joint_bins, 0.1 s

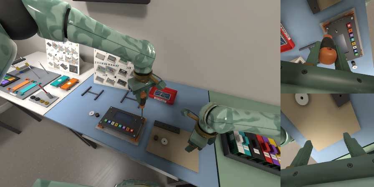R joints 78 55 -95 135 100 -101 56, 318 -207 97, -1 -1 -100, 83 -56 -1, 73. L joints 124 10 -122 97 138 -74 131, 446 28 219, 0 0 -100, -62 79 0, 31. Torso joints 355. Base. Camera 140 8 572, 69 7 -72, 10 -100 0

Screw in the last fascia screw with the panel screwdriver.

128 128 128 128 128 128 128 170 128 128 128 128 127 128 128 0 128 128 128 128
